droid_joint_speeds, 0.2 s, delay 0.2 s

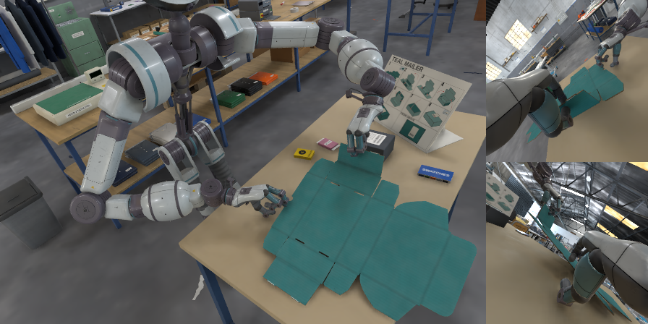R joints 6 42 -35 126 -48 -25 76, 512 -84 846, 64 30 -71, 65 28 71, 30, tips 24 23 135, 24 93 137, 8 54 93. L joints 87 58 -80 102 114 -45 -60, 677 163 989, 16 -21 -96, -9 97 -23, 0, tips 25 -47 133, 28 -66 134, 9 -56 79. Torso joints 516. Base. Camera 1049 -662 1673, -61 52 -60, 73 67 -17

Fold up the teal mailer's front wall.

[0.21, -0.02, -0.06, -0.12, 0.18, 0.01, -0.07, 0.75, 0.000, 0.000, 0.000, 0.000, 0.000, 0.000, 0.000, 0.000, 0.000, 0.00, 0.00, 0.00, 0.00, 0.00, 0.00, 0.00, 1.00, 0.007, -0.001, 0.002, 0.000, 0.000, 0.000, 0.000, 0.000, 0.000, 0.000, 0.000, 0.000, 0.00]
